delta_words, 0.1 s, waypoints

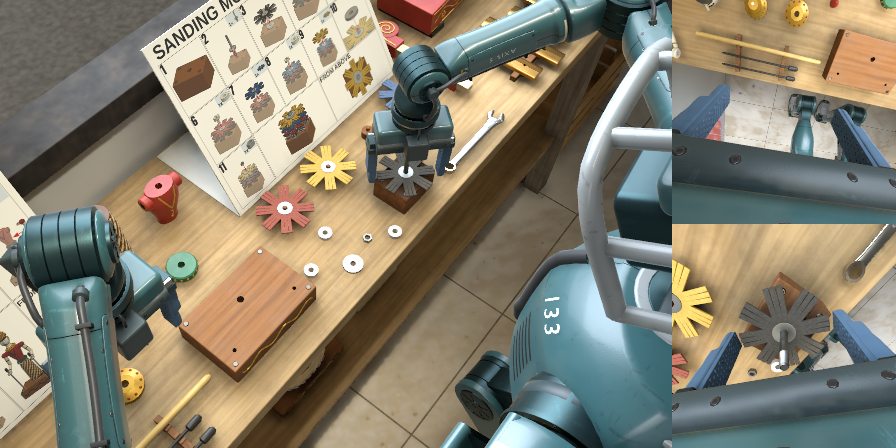R 125 899 706, 0 100 0, 99 0 14, 100. L -203 698 302, 0 100 0, 63 0 78, 110. Base. Camera 952, 1 83 56, 100 -2 0

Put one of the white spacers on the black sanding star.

R up 50 tipaway 0 L right 0 B500500500
